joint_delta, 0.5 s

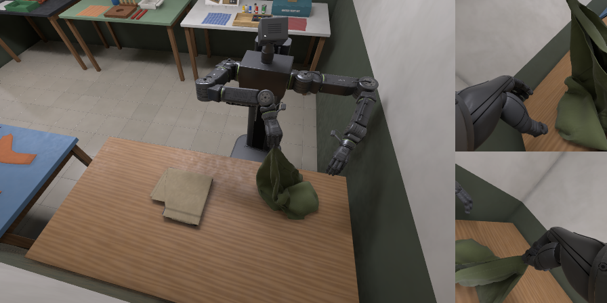R joints 106 8 -85 97 -125 68 -112, 520 155 322, 29 17 -94, 81 48 34, 0, tips 12 37 104, 20 37 104, 4 44 107, -11 38 102, -23 40 92. L joints 88 101 -93 114 100 -21 -13, 489 416 202, 45 -15 -88, -84 27 -47, 61, tips 13 -2 105, 18 -76 105, 4 -76 105, -11 -76 102, -23 -76 91. Torso joints 678. Base. Camera 1081 147 1045, -53 -21 -82, -31 95 -4

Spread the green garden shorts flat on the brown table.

R503504502504487496506500t503519491i496492496m500491495r500500500 L499499501501495500505499t500500500i500500500m500500500r500500500l499499499 B500500500
